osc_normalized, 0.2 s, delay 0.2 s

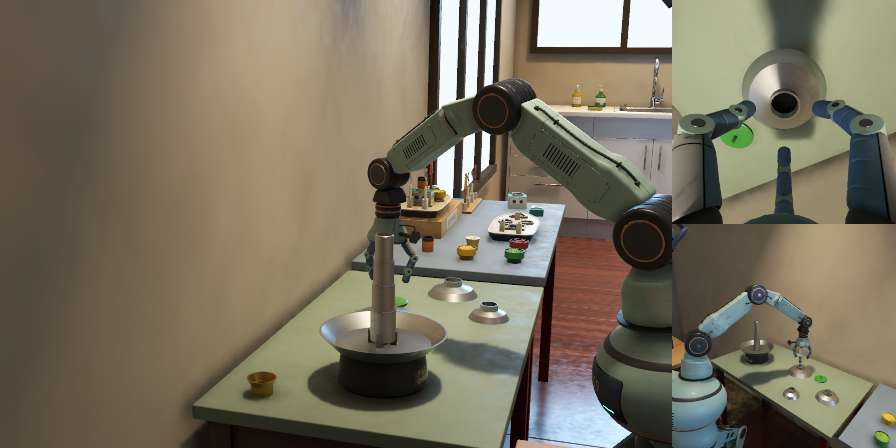R 413 -411 109, 0 1 -100, 99 13 0, 73, tips 0 -44 147, 39 22 147, -38 22 147. Base. Camera 616 1469 650, -4 -98 -21, -100 4 0

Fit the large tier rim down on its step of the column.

[0.003, -0.005, -0.051, 0.000, 0.000, 0.000, 0.07, 0.000, 0.028, -0.002, -0.029, -0.017, -0.003, 0.029, -0.020, -0.003, 0.000, 0.000, 0.000]
